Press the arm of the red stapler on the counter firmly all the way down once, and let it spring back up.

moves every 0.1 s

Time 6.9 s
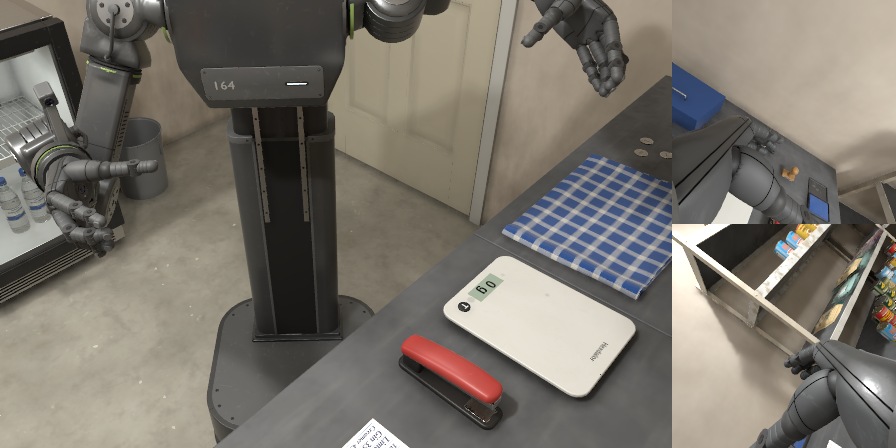C539 R443593375596488473473502404081t513490603i518589604m503590605r489590602l476588586e390654458 L559573405460535415410468530081t513510603i518411604m503411605r489410602l476412586e584556519

R499499501 L499499501
Lt506497501i500497499m500499500
Lt531478501i501492497m500492499r500497499
Lt548452489i503480488m500481496r499489496l498496498
Lt542431472i504474481m500470487r497477488l495492494
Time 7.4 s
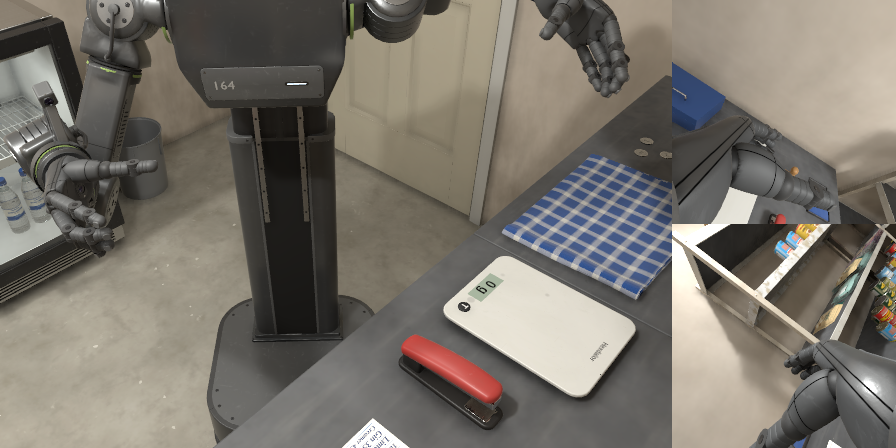C539 R443593375596488473473502404081t513490603i518589604m503590605r489590602l476588586e390654458 L559573405460535415410468530076t544490604i519403601m503401604r489406601l476411585e584556518

Lt509426461i504477481m500472483r496475483l492487489
Lt488448470i502486487m500486490l492488488
Li501496496m500492493r499493493l495494494
Lt490492497i499501501m500497497l498498498
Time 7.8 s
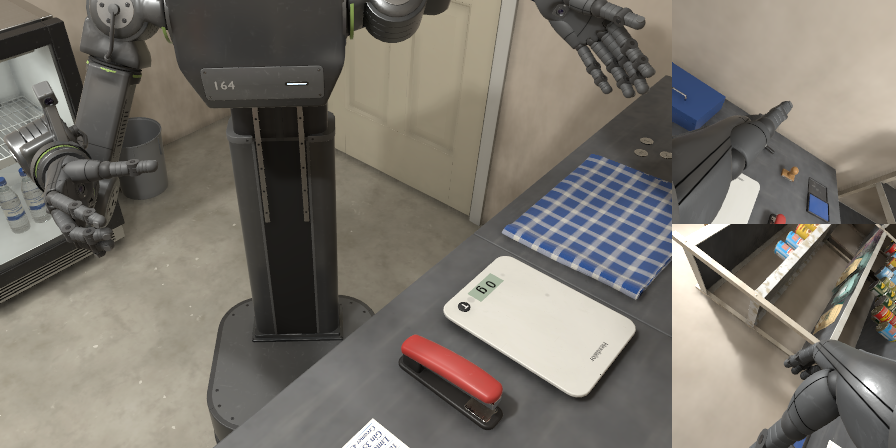C539 R443593375596488473473502404081t513490603i518589604m503590605r489590602l476588586e390654458 L559573405460535415410468530026t554417565i522382585m503375589r486381585l468400575e584556518

Lt495505505i494521516m500518512r500508507l499501500
Lt493517510i492548522m500564514r502545517l502520511
Lt485529509i494565515m501584484r505577498l509554507
Lt475536500i498551505m502563463r506571464l513563481
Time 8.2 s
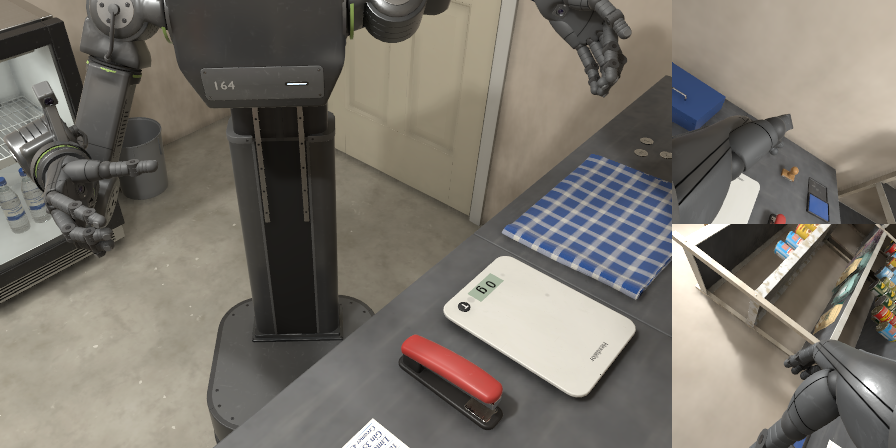C539 R443593375596488473473502404081t513490603i518589604m503590605r489590602l476588586e390654458 L559573405460535415410468530000t542431574i514428608m504437600r489429600l471425588e584556518

Lt477530495m501526466r503538456l510543463
Lt485519494
Lt492510498i500504499m501502494
Lt496502497i500504499m501500495r500500497l501500496
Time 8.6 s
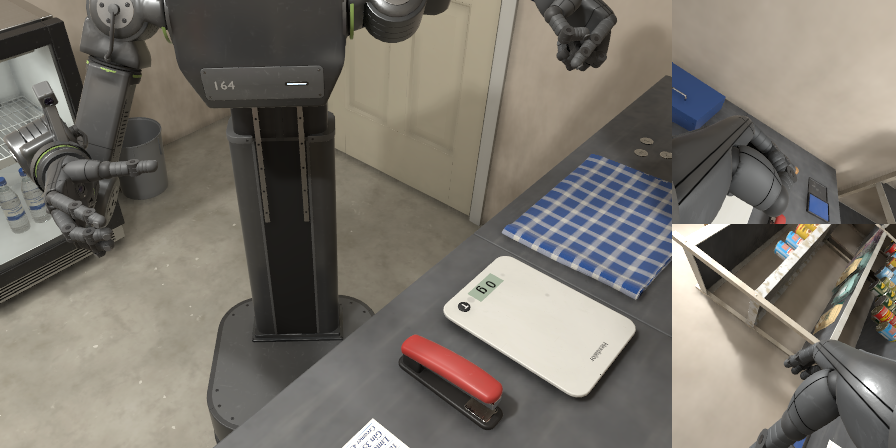C539 R443593375596488473473502404081t513490603i518589604m503590605r489590602l476588586e390654458 L559573405460535415410468530000t520461570i514456606m505463566r492466557l481468552e584556518

L498502499499503496500t498502498r500500499
L497505495499507491500i500502499
L494511489498511486500t499501499
L491516483498514483500
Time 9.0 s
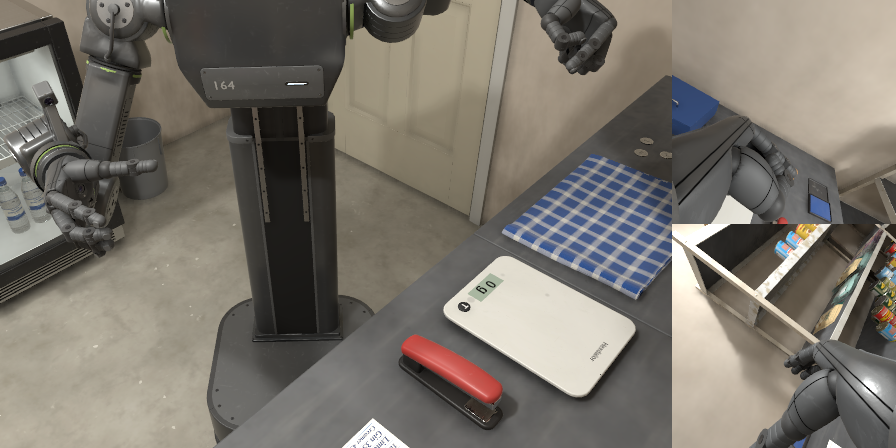C539 R442593375596488473473502404081t513490603i518589604m503590605r489590602l476588586e390654458 L559575404458537418410476535000t518463568i514460604m506463562r492466556l482468550e585556517

L488522478498515481500
L487525475498516480500
L486527474498516480500
L486527475498516480500
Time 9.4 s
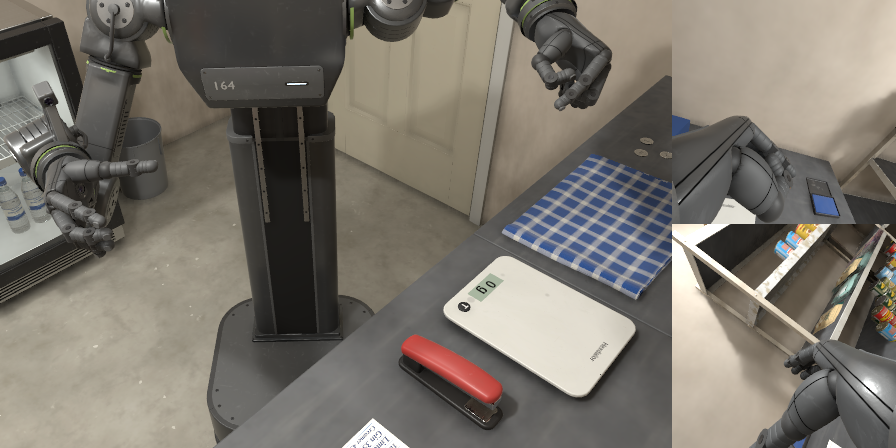C539 R443593375596488473473502404081t513490603i518589604m503590605r489590602l476588586e390654458 L555583396453546425414496551000t518463567i514459604m506463562r492466556l482468550e589561508

L486528475498516480500
L487528476497516480500
L487529476497516480500
L487530477497516480500
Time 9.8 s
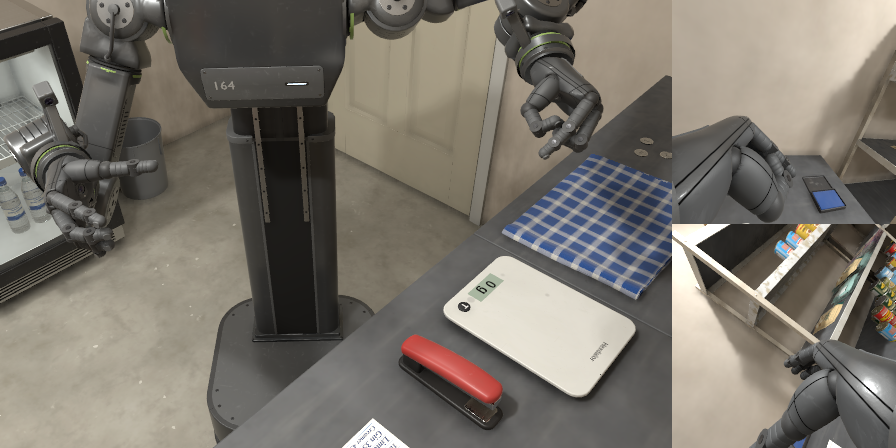C539 R443593375596488473473502404081t513490603i518589604m503590605r489590602l476588586e390654458 L551592388451555432426516566000t518463567i514459604m506463562r492466556l482468550e593569497

L488531478498515480500
L488531478498515480500
L488532479498516480500
L489532480498516480500
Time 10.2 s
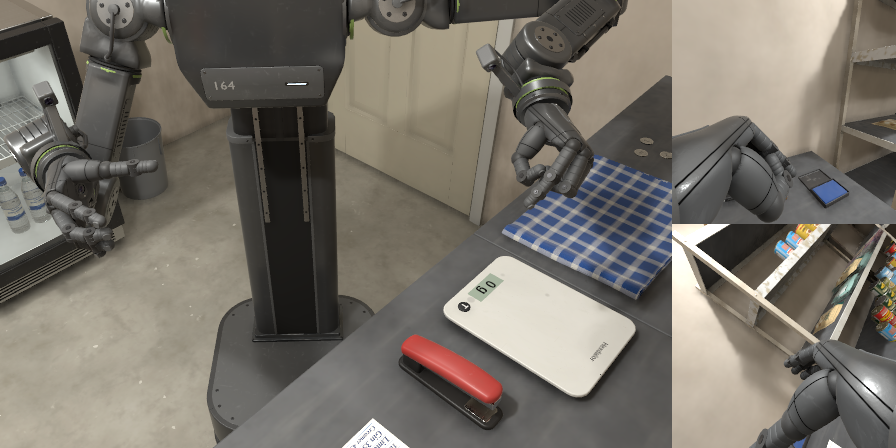C539 R443593375596488473473502404081t513490603i518589604m503590605r489590602l476588586e390654458 L547603380453565440445532577000t518463567i514459604m506463562r492466556l482468550e596583488

L489533481498516480500
L489533481497516480500
L488534482497516480500
L489535483497516480500
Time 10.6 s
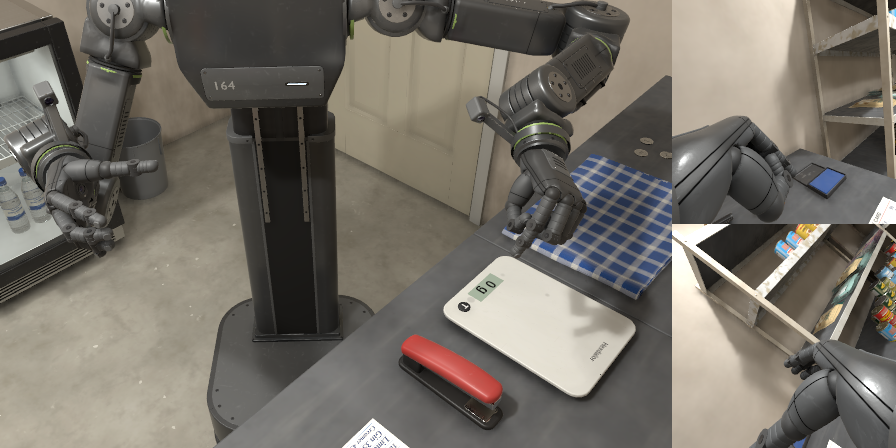C539 R443593375596489473473502404081t513490603i518589604m503590605r489590602l476588586e390654458 L544615374458573446468543584000t518463567i514459604m506463562r492466556l482468550e594601481

L489535484498516480500
L490536485498516480500
L491536486498516479500
L492537488498516479500
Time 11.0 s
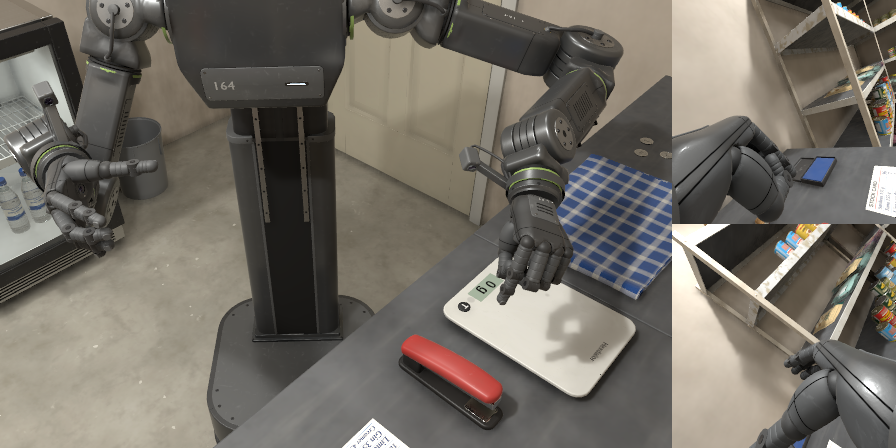C539 R443593375596488473473502404081t513490603i518589604m503590605r489590602l476588586e390654458 L541627368466581452494550587000t518463567i514459604m506463562r492466556l482468550e592608475

L492535489498516479500
L493533491498516480500
L494527493498514482500
L496521496498512484500
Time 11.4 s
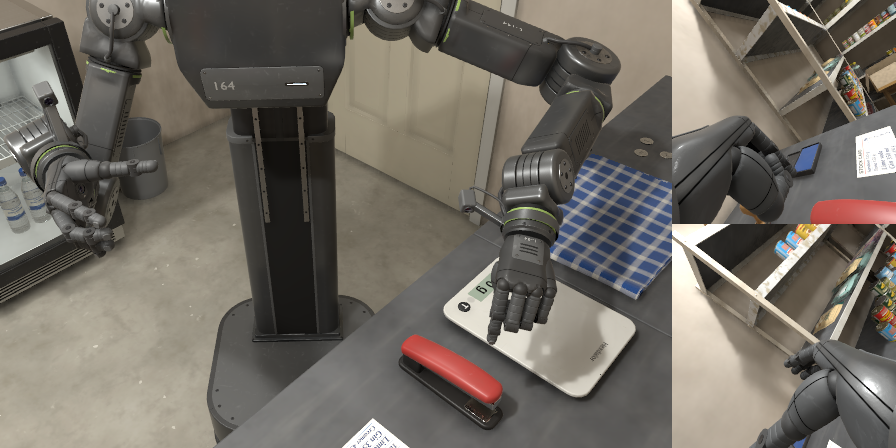C539 R443593375596488473473502404081t513490603i518589604m503590605r489590602l476588586e390654458 L539638365477586455521550584000t518463567i514459604m506463562r492466556l482468550e590611470

L497513498498509488500
hold
hold
hold
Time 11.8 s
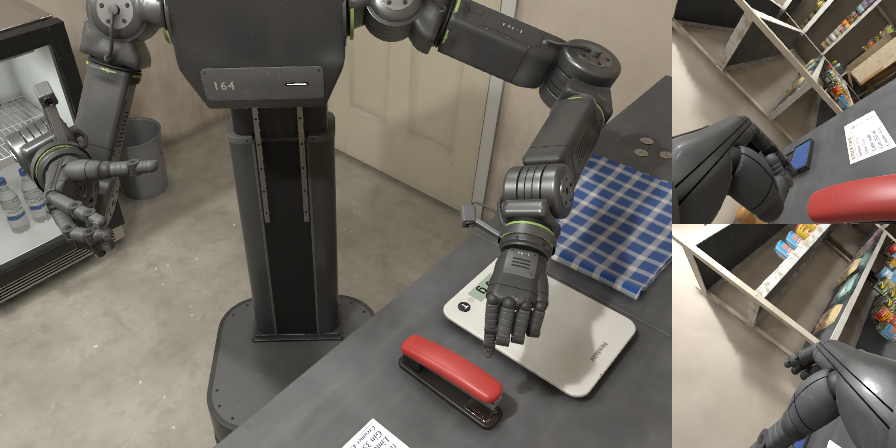C539 R443593375596488473473502404081t513490603i518589604m503590605r489590602l476588586e390654458 L539642364482588455532548581000t518463567i514459604m506463562r492466556l482468550e589610469

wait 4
L498499502
hold
hold
hold
L499500502
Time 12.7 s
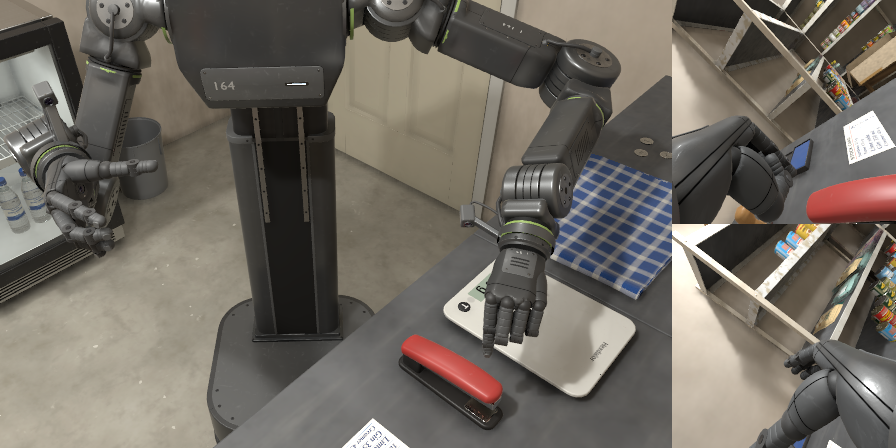C539 R443593375596488473473502404081t513490603i518589604m503590605r489590602l476588586e390654458 L539642364482588455532548581000t518463567i514459604m506463562r492466556l482468550e589610469

L499509501
L499518501
L499526500
L499527501
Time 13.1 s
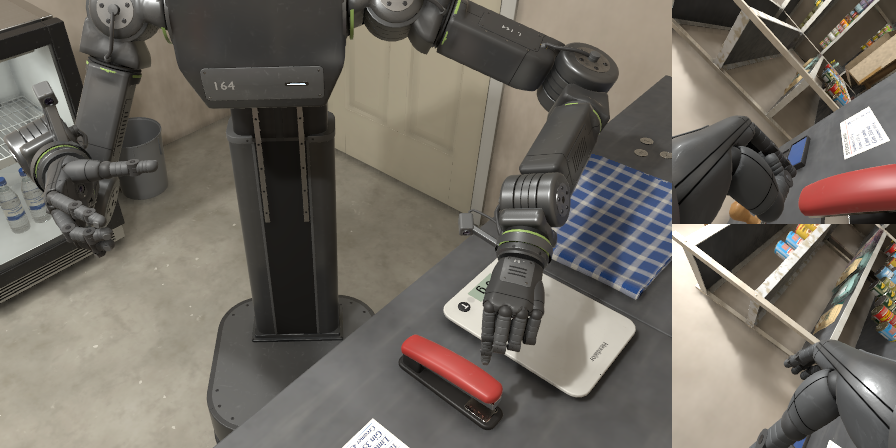C539 R443593375596488473473502404081t513490603i518589604m503590605r489590602l476588586e390654458 L538646364482588455532548581000t518463567i514459604m506463562r492466556l482468550e588612469

L499526501
L500523501
L500521501
L501519501
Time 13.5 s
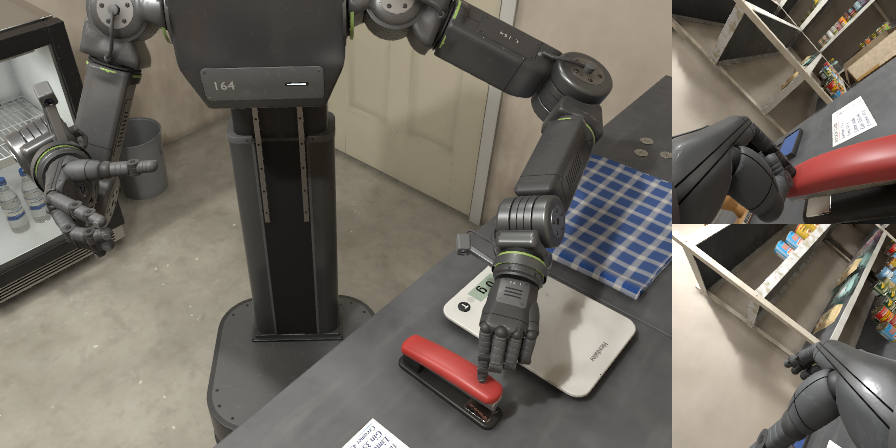C539 R443593375596488473473502404081t513490603i518589604m503590605r489590602l476588586e390654458 L539654364482587455532549581000t518463567i514459605m506463562r492466556l482468550e587616469

L500520501i500497501
L500520501i500503499
L500519500
L499518500i501506498
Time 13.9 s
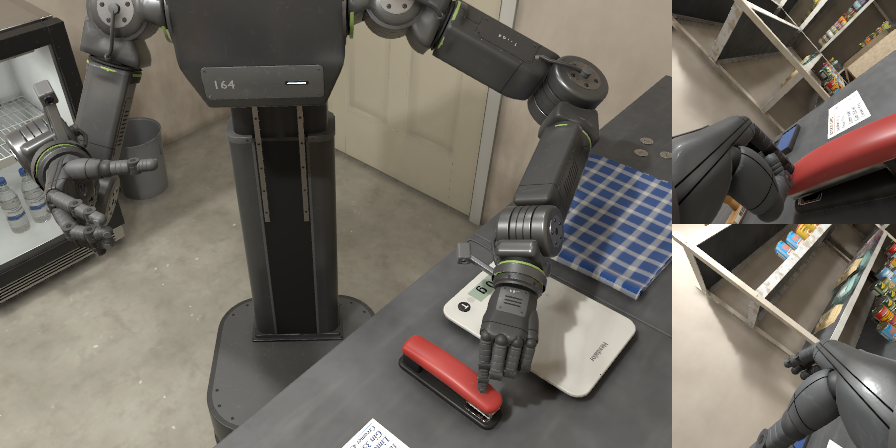C539 R443593376596488473473502404081t513490603i518589604m503590605r489590602l476588586e390654458 L539658364482587454532550581000t518463567i514455606m506463562r492466556l482468550e586618469

Li501507498
L499516499
Li502510497
Li502512496
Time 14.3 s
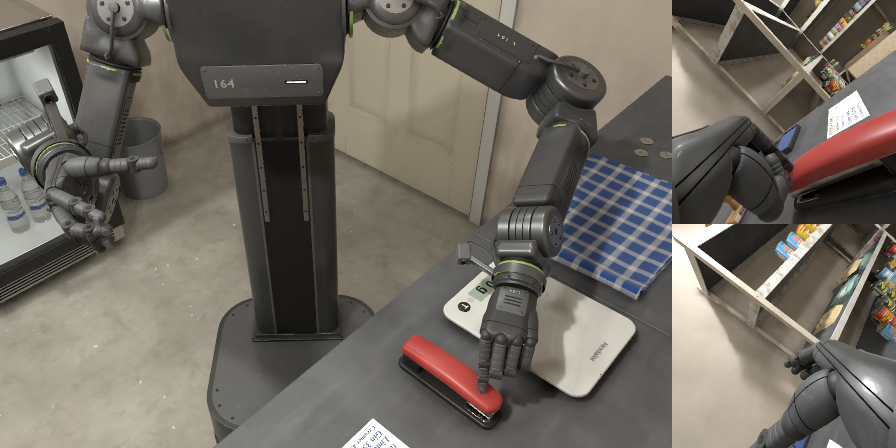C539 R442593376596488473473502404081t513490603i518589604m503590605r489590602l476588586e390654458 L539658365482586453532551580000t518463567i513453607m506463562r492466556l482468550e586618469

Li502512496
Li502513496
L498510498i502514495
L497501498
L497490499i503515495
L496478500
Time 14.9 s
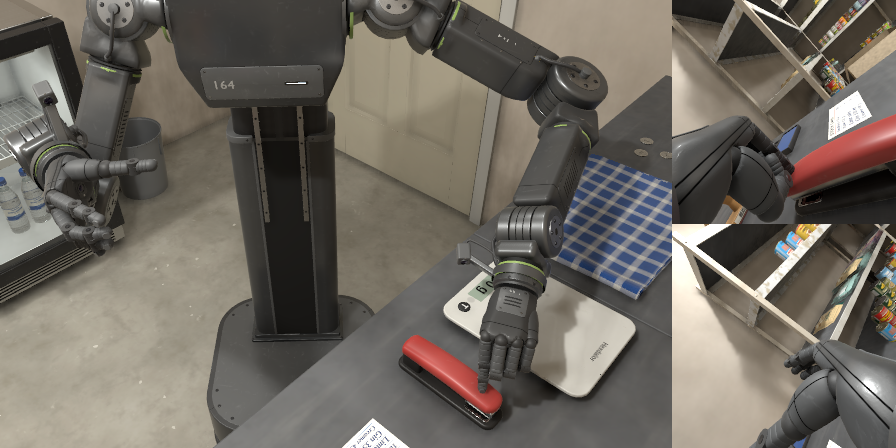C539 R442593375596488473473502404081t513490603i518589604m503590605r489590602l476588586e390654458 L539657364482587454532550581000t518463567i514457605m506463562r492466556l482468550e586618469

L497467503
R499499503 L498458507i500510496
L502451512
L505447519i499500500
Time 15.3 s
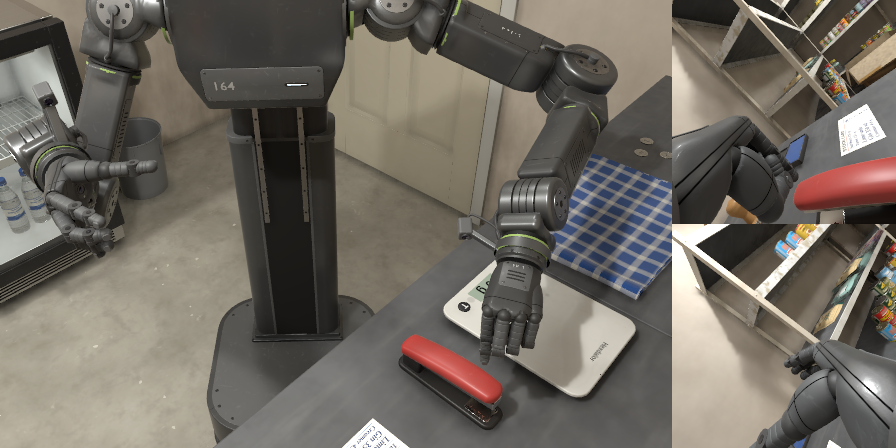C539 R442593375596488473473502404081t513490603i518589604m503590605r489590602l476588586e390654458 L539645365483588455532548581000t518464568i515465603m506463562r492466556l482468550e589611470

L508450526i500498501
L511455533
L512463535i500498501
L511471533
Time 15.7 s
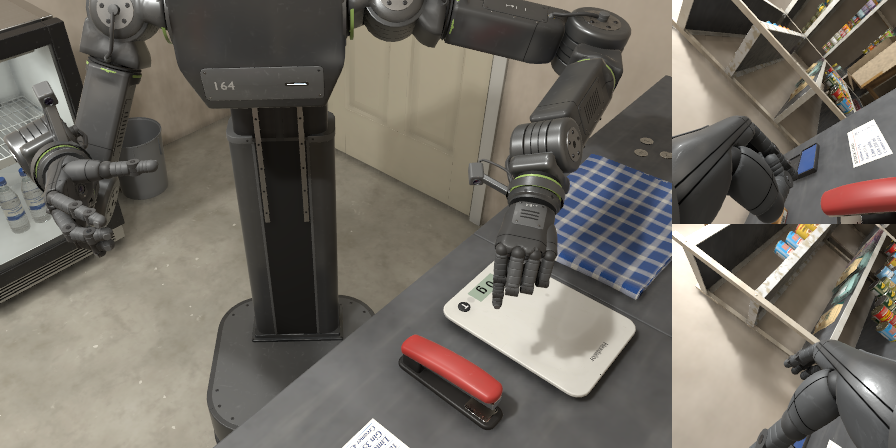C539 R443593375596488473473502404081t513490603i518589604m503590605r489590602l476588586e390654458 L542630374483587455532548581000t518463568i515463604m506463562r492466556l482468550e594599478

L508480525i499498501
L505489515
hold
hold
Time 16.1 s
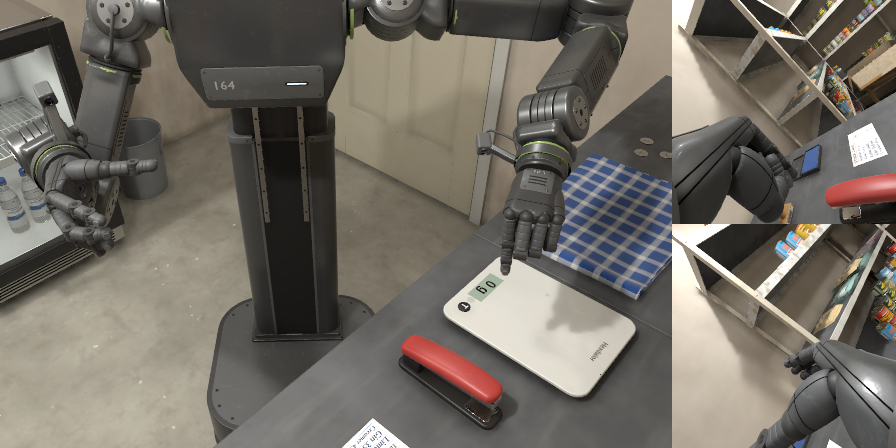C539 R442593375596488473473502404081t513490603i518589604m503590605r489590602l476588586e390654458 L545625380483587455532548581000t518463567i515461604m506463562r492466556l482468550e596592484

hold
hold
hold
hold
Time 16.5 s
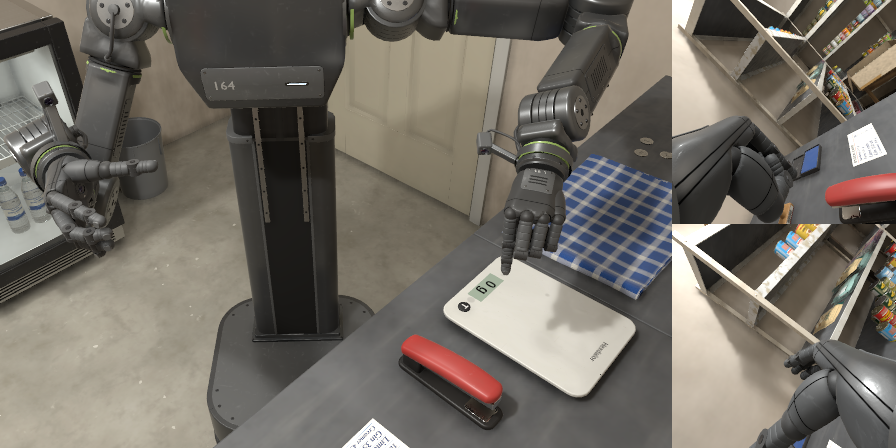C539 R443593375596488473473502404081t513490603i518589604m503590605r489590602l476588586e390654458 L545625380482588455532548581000t518463567i515461604m506463562r492466556l482468550e596591484

hold
hold
hold
hold
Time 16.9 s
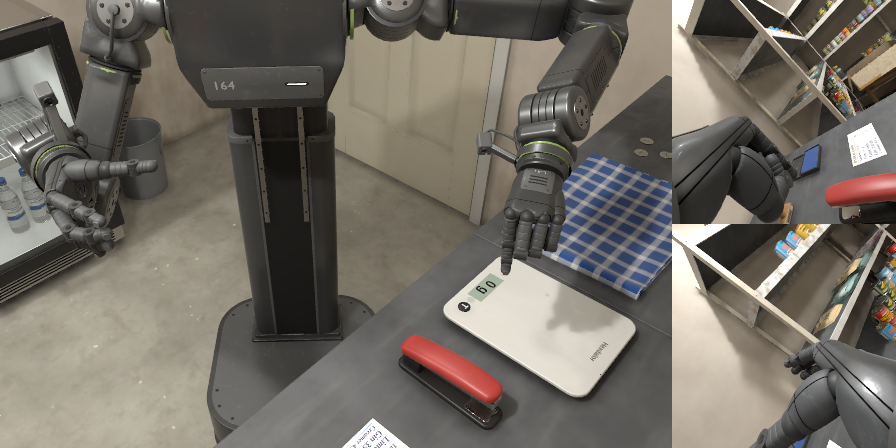C539 R443593375596488473473502404081t513490603i518589604m503590605r489590602l476588586e390654458 L545625380482588455532548581000t518463567i515461604m506463562r492466556l482468550e596591484

done
